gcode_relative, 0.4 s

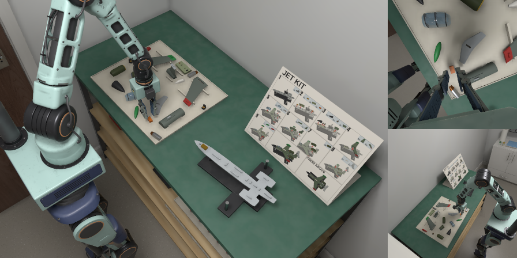R 387 90 57, 0 0 -100, 99 -15 0, 23. Base. Camera -70 -756 1203, 38 47 -80, 78 -63 0

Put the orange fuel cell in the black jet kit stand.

G91 G1 X-0.6 Y-0.8 Z-23.0 A0.3 B-0.2 C0.5 S23.0
